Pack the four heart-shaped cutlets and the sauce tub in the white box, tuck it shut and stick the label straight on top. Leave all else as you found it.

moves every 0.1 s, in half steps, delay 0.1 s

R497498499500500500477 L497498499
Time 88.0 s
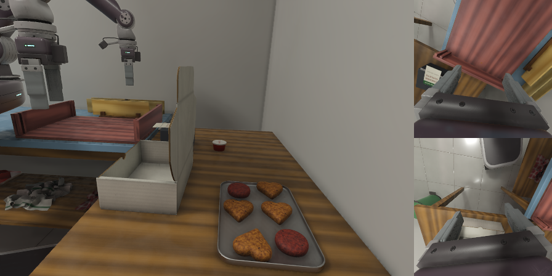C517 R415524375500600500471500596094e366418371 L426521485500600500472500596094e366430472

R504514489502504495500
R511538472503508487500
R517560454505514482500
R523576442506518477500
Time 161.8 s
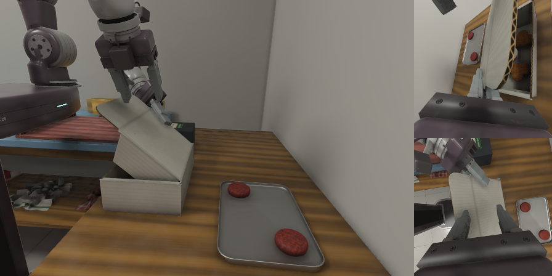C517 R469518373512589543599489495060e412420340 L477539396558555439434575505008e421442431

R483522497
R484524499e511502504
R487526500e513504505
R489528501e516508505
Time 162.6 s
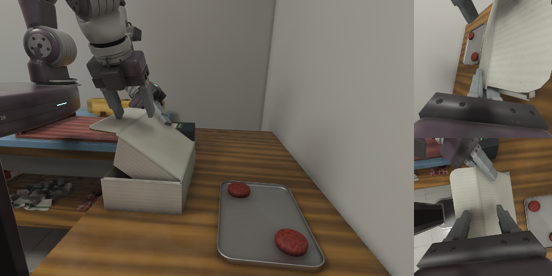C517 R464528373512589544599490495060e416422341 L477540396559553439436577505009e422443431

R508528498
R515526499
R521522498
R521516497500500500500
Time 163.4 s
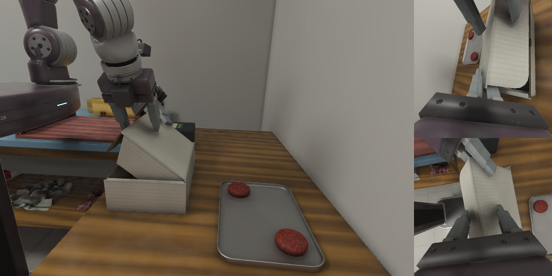C517 R466534373506590544600496496060e423427342 L477540396558554439434575505024e422443431

R489490501500500513500 L498498514
R494494501 L501498529
R496498500501500502500 L503496547
R497498499501500502500 L508496556501500502497
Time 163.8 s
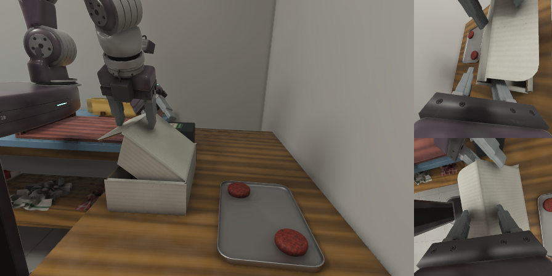C517 R464532373497590544600505496060e424426342 L477539399558554439434575505042e422442433

L529498541504498507500
L554506515506496513497
L573514495508496521500
L580520485511496526497
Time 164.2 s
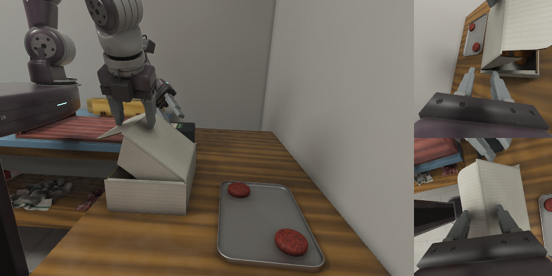C517 R464532373496590544600506496060e424427341 L484540408556558441430572505037e426442437

L574524474515494530500
R497500499 L561526465516492532497
L547528455516492532500
L538530446513492531500
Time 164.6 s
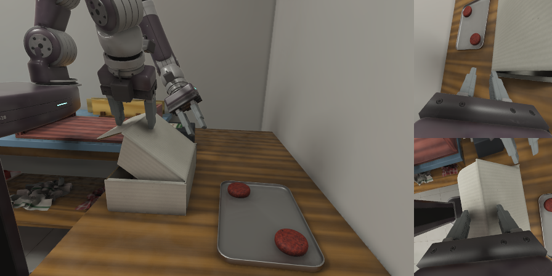C517 R464532373496590544600506496060e424427341 L500545403543575449416554509031e438443431

L531534440513492531500
L524534437513494531500
L515530435515494530500
L503528434515494530500
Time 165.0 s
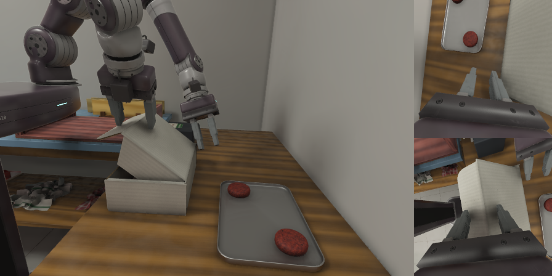C517 R464532373496590544600506496060e424426341 L507553390525588459405531509031e451447421

L491524436512494530500
L482520442511492526500
L480514454511494522500
L483510466508496516500
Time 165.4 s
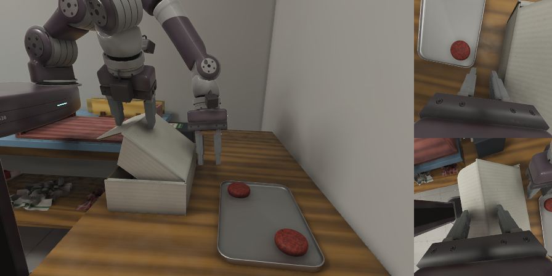C517 R464532373496590544600506496060e424426341 L506559376506595469401509506031e456455409

L490506480504498509500
L495502489
hold
hold
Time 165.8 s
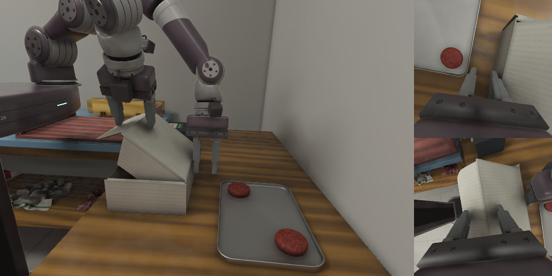C517 R464532373496590544600506496060e424426341 L504561371499596473400500505031e456458405

L498498501
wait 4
L499498503
hold
hold
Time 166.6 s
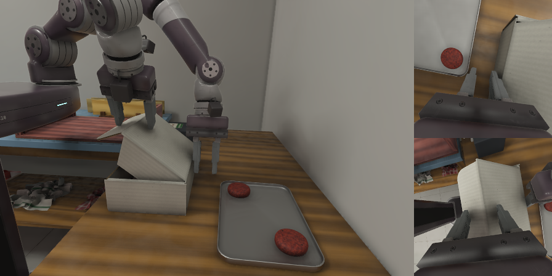C517 R464532373496590544600506496060e424426341 L504561371499596473400500505031e456458405

hold
R512512501500500487500
R524524499500498478500
R526526498498498479500
R523526497499500485500
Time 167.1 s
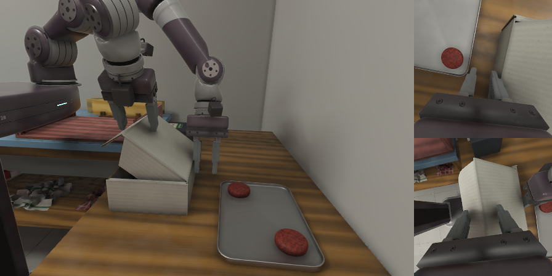C517 R466535373503590544600498496060e425427342 L504561371499596473400501505031e456458405

R515526499499500489500
R512524501499500489500
R505520502498502483500
R498520501500502478500
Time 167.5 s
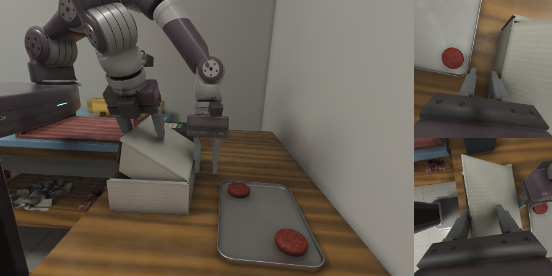C517 R470540373510589544599490497061e427431342 L504560371499596473400501505031e456458405

R494518501499500476500
R492514502499500476500
R492514502498500479500
R494512501499500480500
